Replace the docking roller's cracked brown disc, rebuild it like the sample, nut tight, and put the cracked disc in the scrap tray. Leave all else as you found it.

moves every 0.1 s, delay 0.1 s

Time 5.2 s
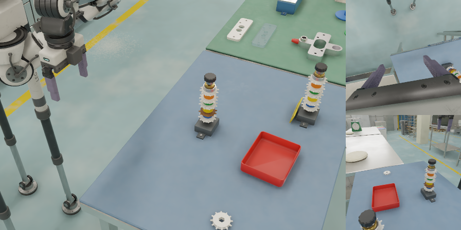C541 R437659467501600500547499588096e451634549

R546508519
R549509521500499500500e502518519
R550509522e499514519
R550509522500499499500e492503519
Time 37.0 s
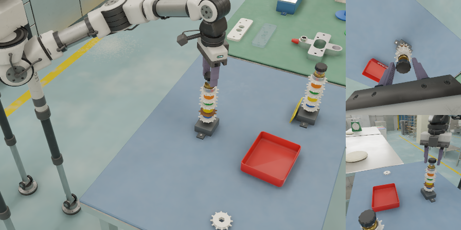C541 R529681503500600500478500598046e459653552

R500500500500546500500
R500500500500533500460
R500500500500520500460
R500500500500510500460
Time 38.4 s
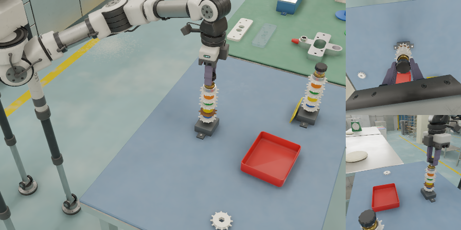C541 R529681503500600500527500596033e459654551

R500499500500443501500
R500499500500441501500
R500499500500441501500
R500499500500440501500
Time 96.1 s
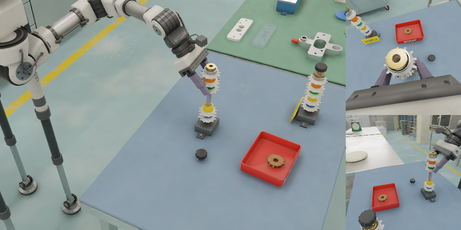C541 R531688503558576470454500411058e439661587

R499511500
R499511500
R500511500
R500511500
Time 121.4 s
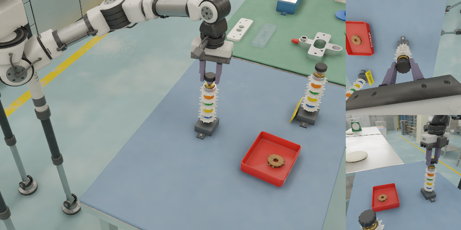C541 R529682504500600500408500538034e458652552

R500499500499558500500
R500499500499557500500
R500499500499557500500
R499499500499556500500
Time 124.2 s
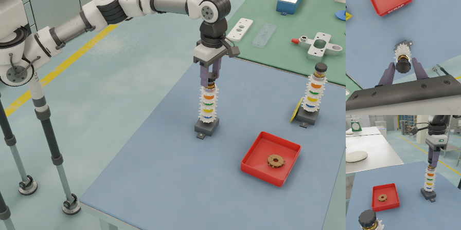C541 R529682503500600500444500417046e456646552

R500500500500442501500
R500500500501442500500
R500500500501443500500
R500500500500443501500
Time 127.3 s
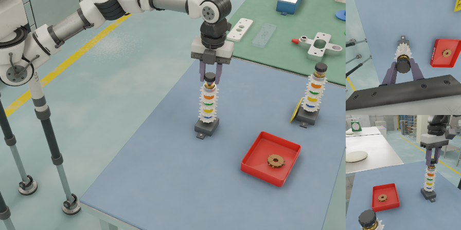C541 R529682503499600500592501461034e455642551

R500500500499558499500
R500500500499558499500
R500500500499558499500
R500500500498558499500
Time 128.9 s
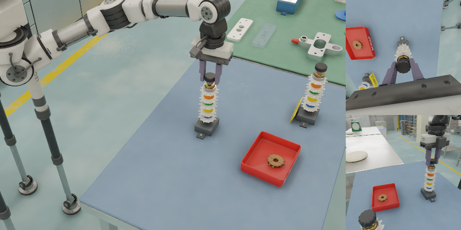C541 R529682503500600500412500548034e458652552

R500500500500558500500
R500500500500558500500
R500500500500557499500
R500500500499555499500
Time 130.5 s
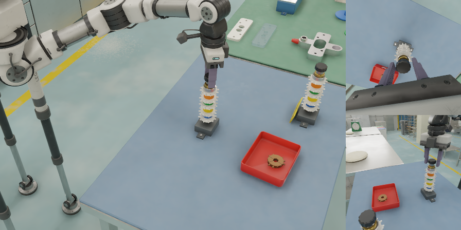C541 R529682504500600500478500598046e458652552

R500500500500443501500
R500500500500442500500
R500500500500442500500
R500500500500442500500
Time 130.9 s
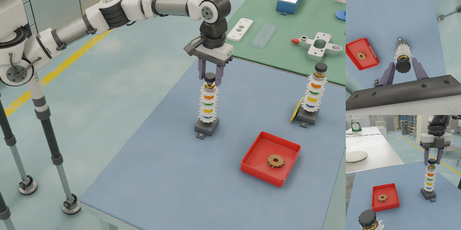C541 R529682504500600500414500552046e458650552

R500500499500443501500
R500500500500443501500
R500500500500442501500
R500500500500442500500
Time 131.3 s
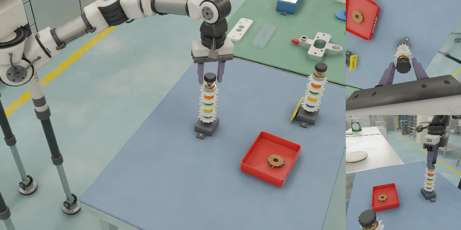C541 R529682503500600500403500474046e457648552

R500500500500442500500
R499500500500443500500
R500500500500442501500
R500500499500442501500
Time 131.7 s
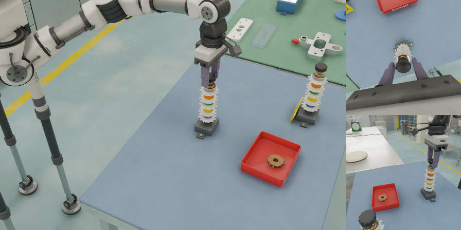C541 R529682504500600500452500412046e456645552

R500500500500442501500
R500500500500443500500
R500500500500443500500
R500500500500443501500
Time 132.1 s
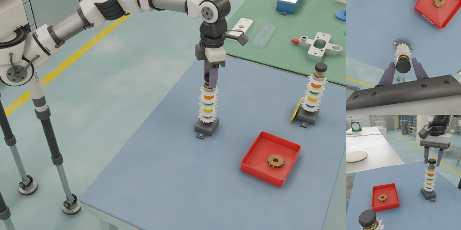C541 R529682503500600499531499405046e454642551

R500500500500442501500e499497498
R500500500501442501500
R500500500501442501500e502505501
R500499500500443500500
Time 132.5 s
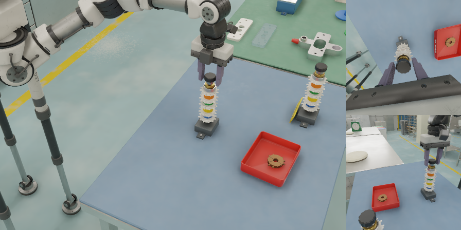C541 R529682503500600500590500457046e454640550

R500501501500443500500
R500500500500444501500
R500500499500454501500
R500500500500467500460
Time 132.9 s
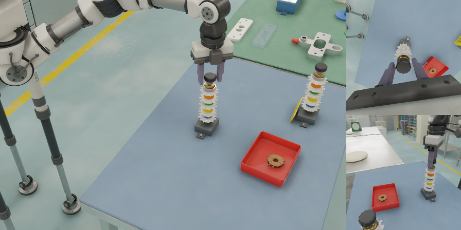C541 R529682503500600500594500533046e453639551

R500500500500481500460
R500500500500490500460
hold
R500500500500499500466
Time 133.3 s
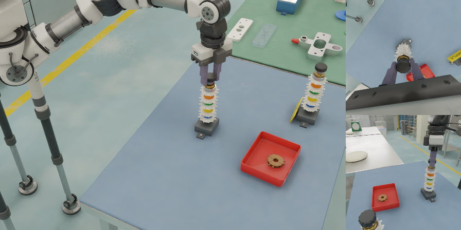C541 R529682503500600500583500556034e453638550

hold
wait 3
R500500500500511500500
R500500500500523500500
R500500500500539500500
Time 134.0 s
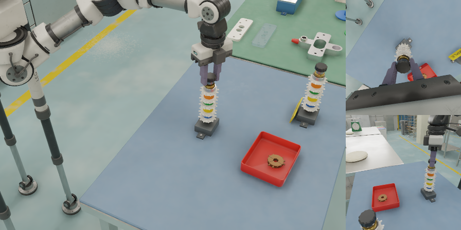C541 R529682503500600500588500548033e453638550

R500500500500550500500
R500500500500556499500
R500500500500558499500
R500500500500558499500
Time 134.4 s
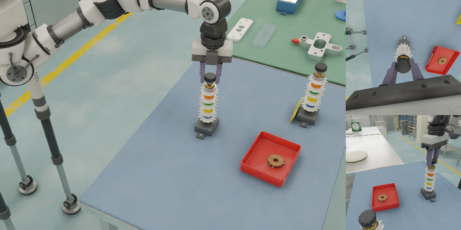C541 R529682503500600500598500481033e454641551

R500500500499558499500
R500500500499558499500
R500500500499558499500
R500500500499558499500
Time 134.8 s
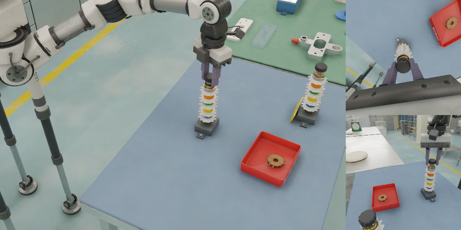C541 R529682504499600501553501415033e456644551

R500500500499558499500
R500500500498558499500
R500500500498558499500
R500500500498558499500
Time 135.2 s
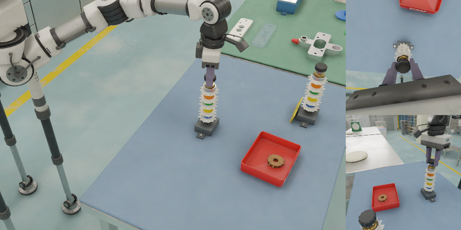C541 R529682504500600501475501403033e457647551

R500500500498558500500
R500500500499558500500
R500500500499558500500
R500500500499558500500
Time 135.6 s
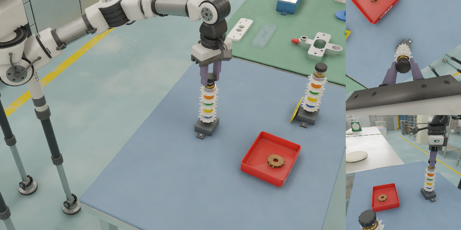C541 R529682504500600501412501452033e457649552

R500500500499558500500
R500500500499558500500
R500500500499558500500
R500500500499558500500
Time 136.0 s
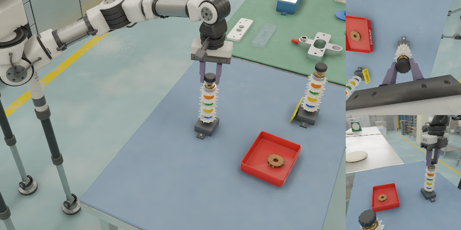C541 R529682503500600500405500531033e458651552

R500500500499557500500
R500499500500547500500
R500499500500537499500
R499499500500532499500
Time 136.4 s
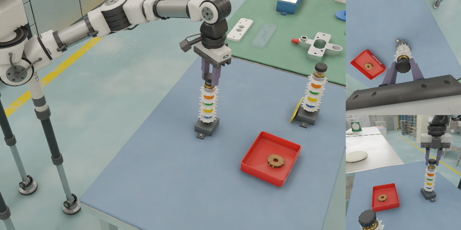C541 R529682504500600500446500584034e459653552

R499500500500532500500
R499500500500531500500
R500500500500529500500
R500500500500519500500
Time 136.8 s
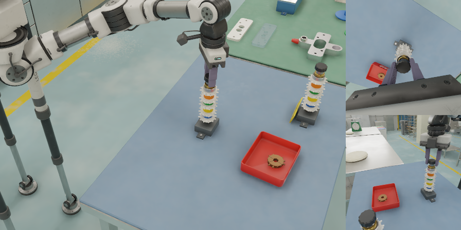C541 R529682503500600500484500599034e459654552

R500500500500509500500
hold
hold
R500500500499503500527
hold
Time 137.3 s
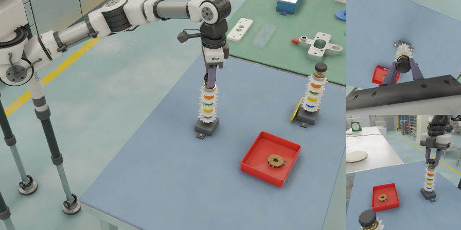C541 R529682503500600500494500600033e459654552

hold
hold
hold
hold
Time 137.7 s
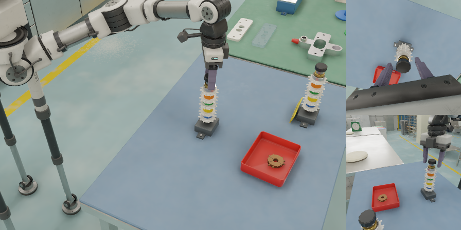C541 R529682503500600500496500600060e459654552

R500498500
R500490500
R500480500
R500464500
R500453500
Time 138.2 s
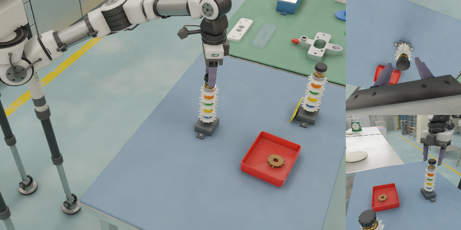C541 R529679504500600499496501600060e459652551

R499456500
R500470500
R501486500
R500495500
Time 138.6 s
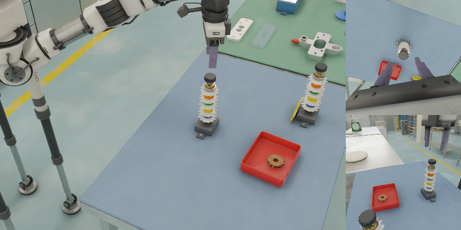C541 R529662503500600499496501600060e458644543

hold
R500500500
hold
hold
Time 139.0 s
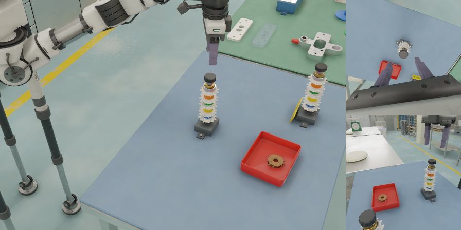C541 R529661503500600499496501600060e458643542

hold
hold
hold
hold
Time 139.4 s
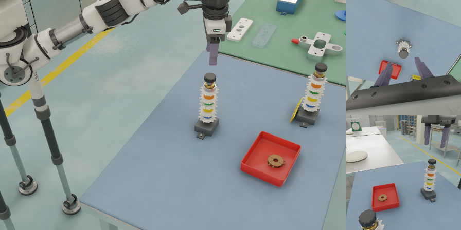C541 R529661503500600499496501600060e458643542

hold
hold
hold
hold
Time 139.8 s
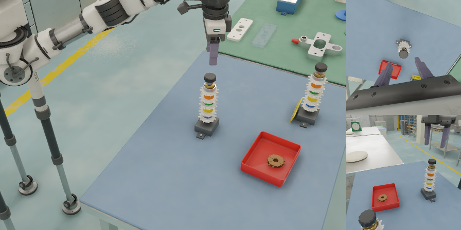C541 R529661503500600499496501600060e458643542

done
